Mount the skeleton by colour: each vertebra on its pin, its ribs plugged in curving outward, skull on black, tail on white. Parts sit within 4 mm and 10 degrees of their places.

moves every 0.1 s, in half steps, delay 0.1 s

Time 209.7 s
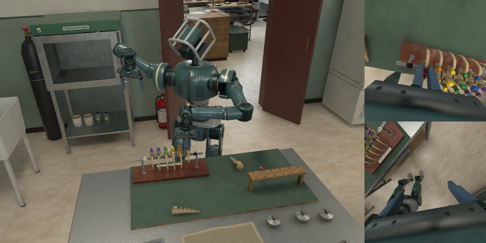C529 R420666653500600500407500536110e395625724 L498722577501600494401501486011e572671586

L500510500
L500510500
L500510500
L500510500
L500510500
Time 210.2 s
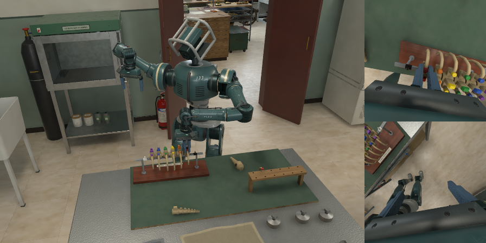C529 R420666653500600500407500536110e395625724 L498724577501600494401500486011e572673586

L500510500
L500510500
L500510500
L500508500
hold
L500500500
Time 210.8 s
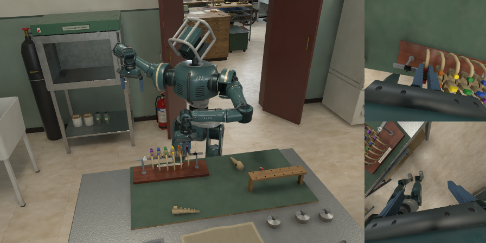C529 R420666654500600500407500536110e395625724 L498727577501600495401500486011e572674586

hold
hold
hold
hold
hold
L500500500500502500517
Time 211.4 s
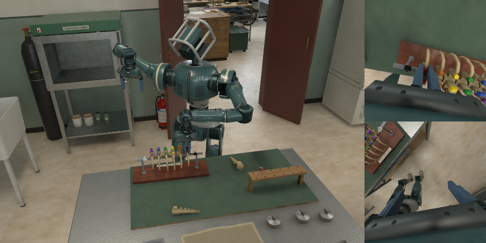C529 R420666653500600500407500536110e395625724 L498727577501600495401500486011e572674586

hold
L500500500500500500500
hold
hold
hold
L500486500
